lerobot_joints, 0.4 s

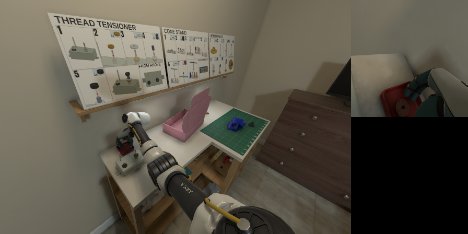R joints 58 17 51 37 -78 -46, 673 -332 26, 0 0 -100, 82 58 0, 35, tips 15 21 125, 24 71 125, 6 71 126, -10 42 58, -21 41 53. Torso joints 279. Base. Head -48 28. Camera 99 -72 601, 54 -66 -52, -74 -66 7
{"j1.pos": 58.0, "j2.pos": 17.4, "j3.pos": 51.1, "j4.pos": 36.9, "j5.pos": -78.4, "j6.pos": -45.7, "grip.pos": 36, "thumb_x.pos": 15.0, "thumb_y.pos": 21.0, "thumb_z.pos": 124.6, "index_x.pos": 23.6, "index_y.pos": 70.7, "index_z.pos": 125.2, "middle_x.pos": 6.5, "middle_y.pos": 70.8, "middle_z.pos": 125.7, "ring_x.pos": -10.2, "ring_y.pos": 42.5, "ring_z.pos": 58.2, "little_x.pos": -21.3, "little_y.pos": 40.8, "little_z.pos": 52.9, "t1.pos": 279.4, "forward.pos": 0.0, "left.pos": 0.0, "turn_left.pos": 0.0, "pan.pos": -48.4, "tilt.pos": 27.9}

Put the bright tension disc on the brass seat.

{"j1.pos": 55.5, "j2.pos": 20.2, "j3.pos": 60.7, "j4.pos": 38.4, "j5.pos": -84.1, "j6.pos": -40.7, "grip.pos": 36, "thumb_x.pos": 14.9, "thumb_y.pos": 21.6, "thumb_z.pos": 124.6, "index_x.pos": 23.5, "index_y.pos": 70.8, "index_z.pos": 125.2, "middle_x.pos": 6.5, "middle_y.pos": 71.5, "middle_z.pos": 125.7, "ring_x.pos": -10.2, "ring_y.pos": 41.4, "ring_z.pos": 61.6, "little_x.pos": -21.6, "little_y.pos": 40.7, "little_z.pos": 57.5, "t1.pos": 279.4, "forward.pos": -0.1, "left.pos": 0.0, "turn_left.pos": 0.0, "pan.pos": -48.2, "tilt.pos": 27.9}
